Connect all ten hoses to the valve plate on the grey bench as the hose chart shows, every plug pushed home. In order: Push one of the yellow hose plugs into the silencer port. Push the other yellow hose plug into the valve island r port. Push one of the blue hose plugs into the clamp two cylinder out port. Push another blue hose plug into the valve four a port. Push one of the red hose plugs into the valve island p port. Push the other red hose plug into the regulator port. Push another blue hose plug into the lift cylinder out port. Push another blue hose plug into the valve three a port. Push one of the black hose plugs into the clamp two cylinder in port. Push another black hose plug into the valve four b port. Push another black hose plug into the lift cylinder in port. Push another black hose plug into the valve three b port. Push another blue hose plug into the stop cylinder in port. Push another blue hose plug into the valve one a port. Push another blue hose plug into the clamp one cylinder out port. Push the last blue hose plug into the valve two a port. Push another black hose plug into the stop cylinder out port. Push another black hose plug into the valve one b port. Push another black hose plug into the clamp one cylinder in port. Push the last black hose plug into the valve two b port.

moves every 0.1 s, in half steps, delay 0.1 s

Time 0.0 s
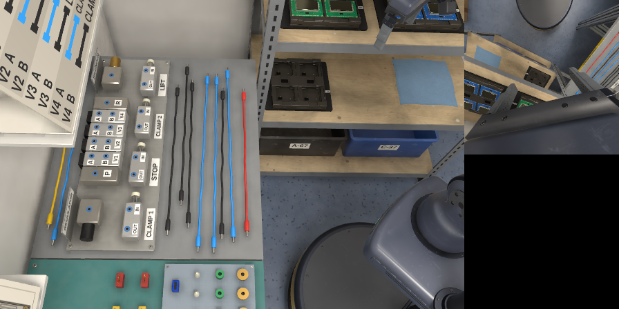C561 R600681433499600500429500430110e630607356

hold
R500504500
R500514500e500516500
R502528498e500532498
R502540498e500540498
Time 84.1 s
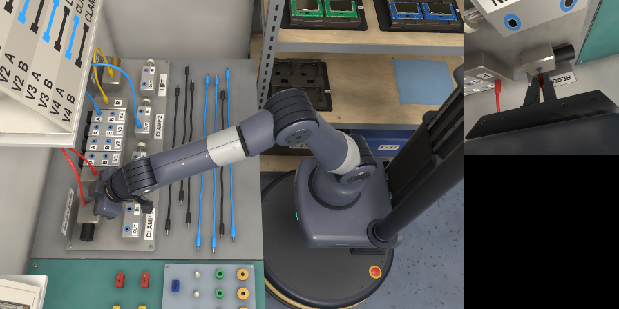C561 R419751348431572498502499400011e537682373

hold
hold
hold
R499514504
R499526504
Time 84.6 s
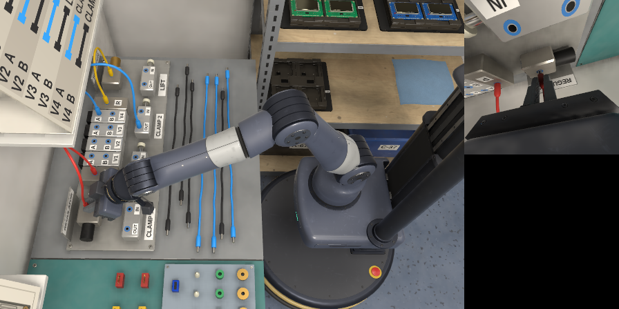C561 R419752348431573498502499400011e536682373

R499532504
R499536504
R499530504
hold
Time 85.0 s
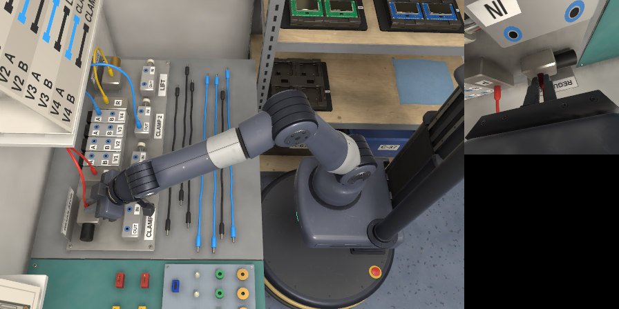C561 R419754348430571498502499400011e536682372

R499518504
R499506504
R499500504
R499496504
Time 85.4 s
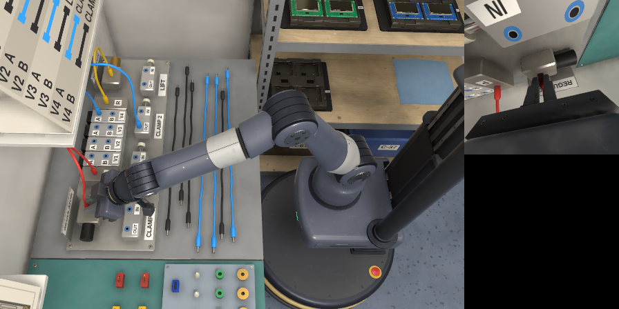C561 R419754348431572498502499400011e536682372

hold
hold
R501496504500500500512
R501498504
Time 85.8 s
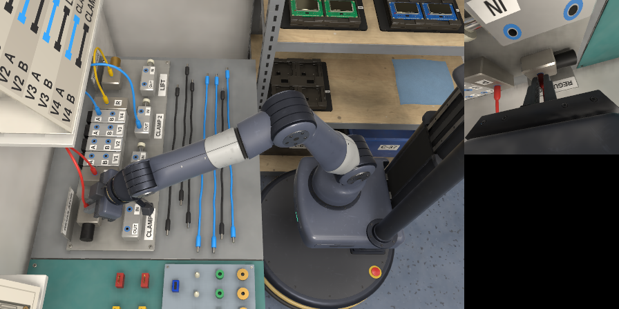C561 R419754348432573498502499400012e536683373

hold
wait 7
R502498500
hold
hold
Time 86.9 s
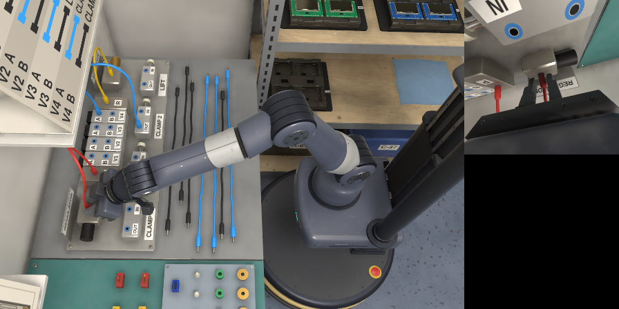C561 R419754349432573499502499400023e536683373

hold
R516486504501496496500
R535476513502490488500
R554472535501484478500
R567474557502480468500
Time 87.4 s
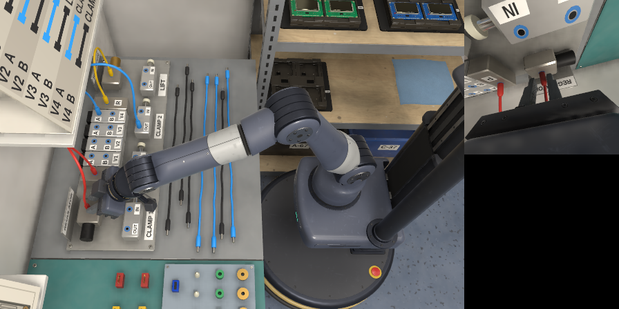C561 R424751350437577496507500400023e540679376

R571482572505478464500
R570492580507476463500
R567502587509472461500
R565506589511470463500
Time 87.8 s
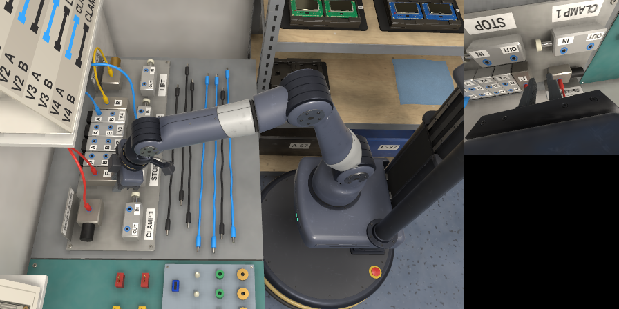C561 R437748364457590491521500402023e544676382

R563510589515468464500
R561512591517466464500
R557516588519464466500
R553514588520464468500
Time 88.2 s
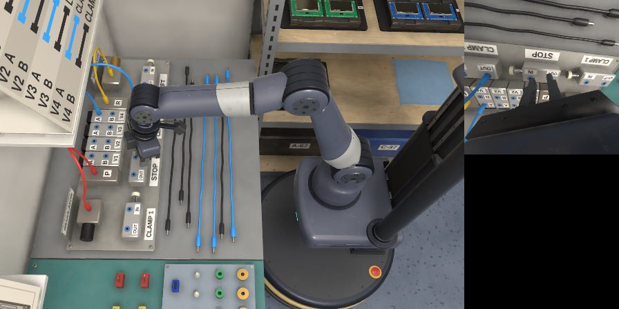C561 R451750383485599493545501411023e543676388

R553514590522464469500
R551514589524464471500
R550514593526462473500
R550512597527462475500
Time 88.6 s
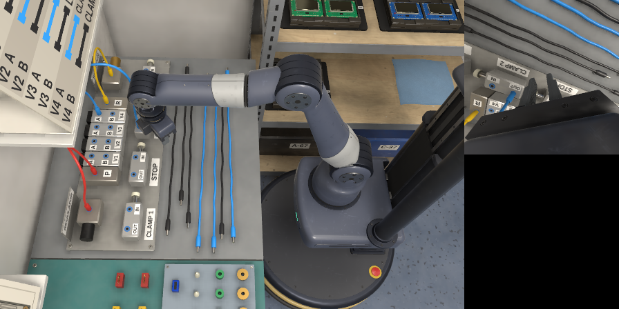C561 R462753402507599508568501426023e541677392

R550510597529462478500
R548510599531462480500
R547510601532462484500
R545508605532460486500
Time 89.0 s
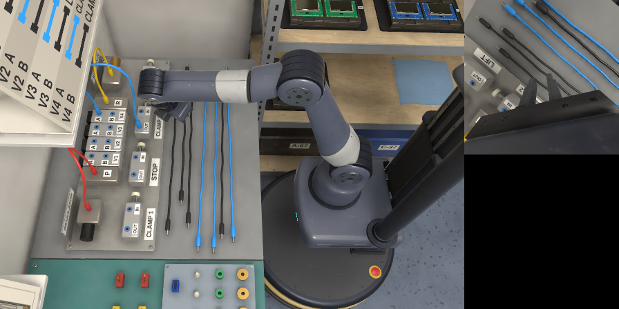C561 R473756423518593532586501449023e543676395

R545506605534460488500
R543508602534462490500
R542508598531462494500
R538506594531464496500
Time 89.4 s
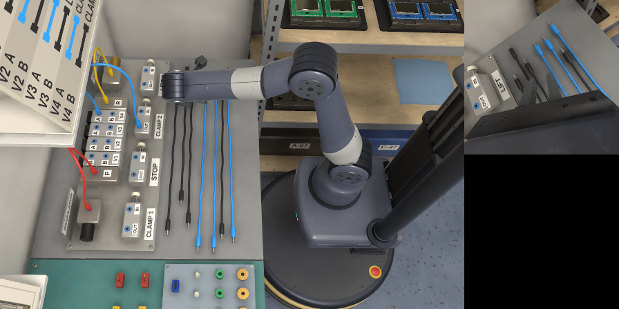C561 R483758445513581557597501476023e550673397

R531504575525470497500
R520504551516480500500
R509502525510490501500
R503500506504496501500
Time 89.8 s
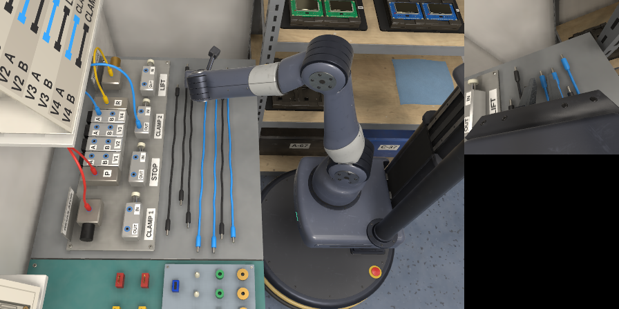C561 R489759461501570572600501498023e556670399

R500500500
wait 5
R500500500
hold
hold
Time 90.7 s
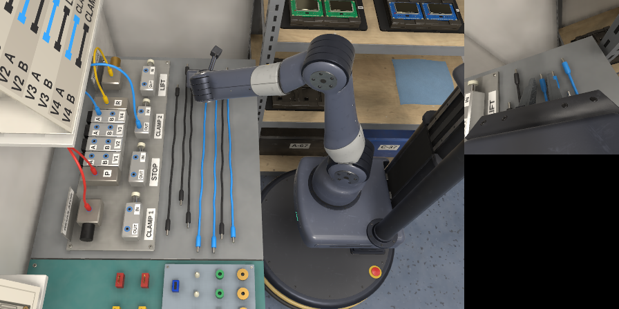C561 R490760462499568573600501500023e556670399

hold
R498512500
R496522498
R496526498500500498500
R500524500
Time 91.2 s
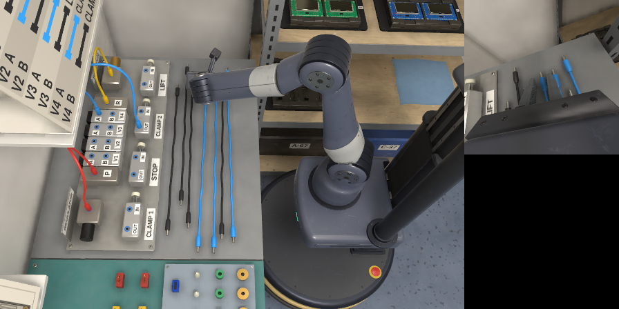C561 R489762462499568573600501500023e554671400

R500518502
R500508500
R502504500
hold
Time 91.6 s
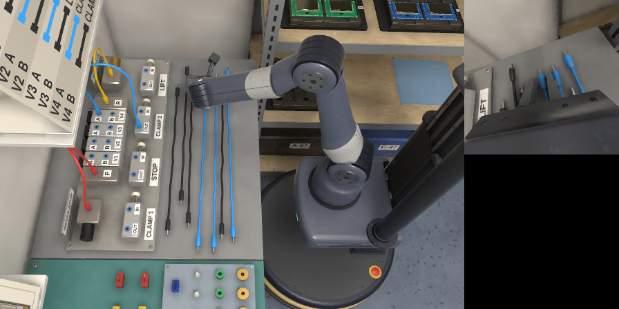C561 R489766462500568573600501500023e551672400

hold
R500498500500500500477
hold
hold
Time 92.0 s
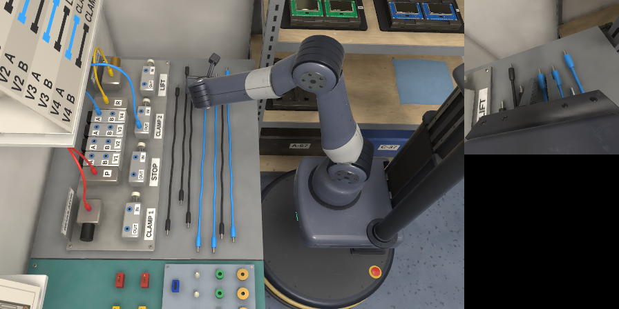C561 R489766462500568573600501500017e551672400

hold
hold
hold
R500490500492508501500
R496480498482516502500
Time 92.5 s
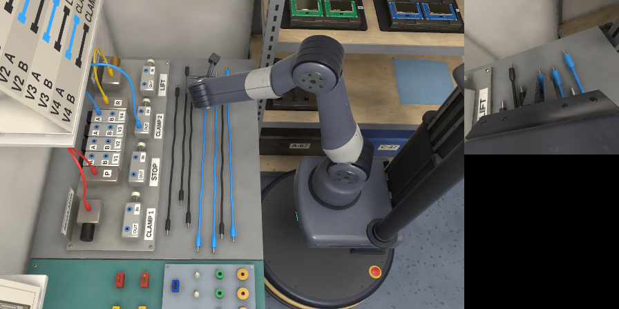C561 R489766462500569573600501499011e551672400

R490474497473522503500
R485470494467526504500
R477470493465528506500
R471472490465528508500
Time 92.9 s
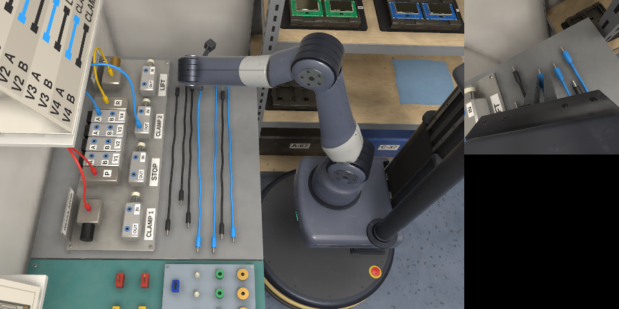C561 R486760461510583555598501481011e551673402

R467474490464528509500
R463474489464528511500
R461476491466530514500
R459478491466528516500
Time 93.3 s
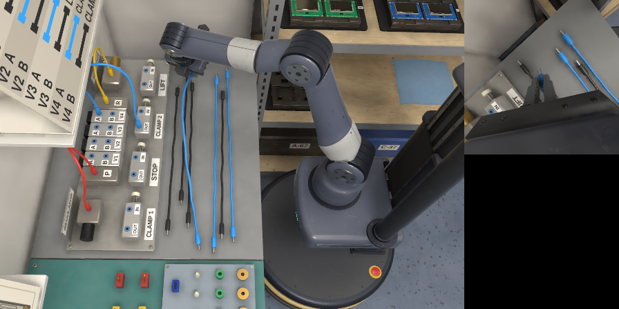C561 R478754459512595529592501460011e546676408

R457480488467528518500
R457480488469528520500
R455480486469528522500
R455480486471528522500
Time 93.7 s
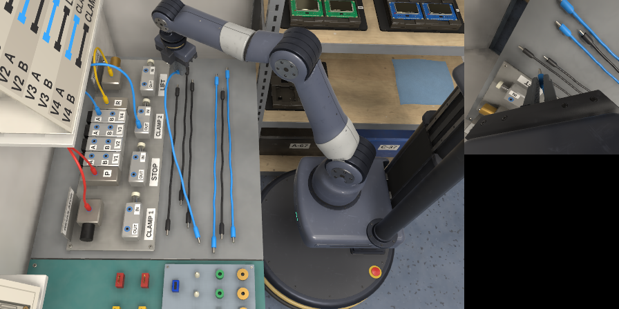C561 R468750456501600503581501441011e542681414

R455482486471528524500
R455484486472526527500
R455488486474526529500
R455490486476528529500
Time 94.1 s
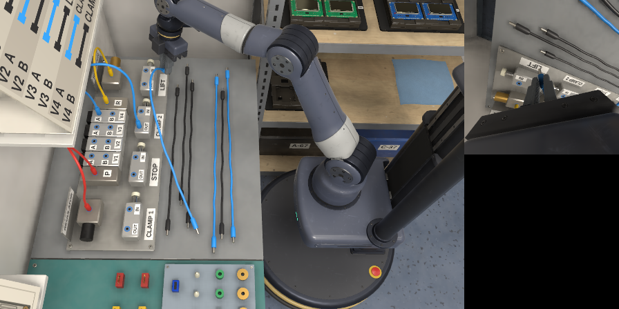C561 R458746453481597483567500426011e541684419

R457492486478528531500
R461498487480528532500
R465504487479528534500
R467510488482526532500
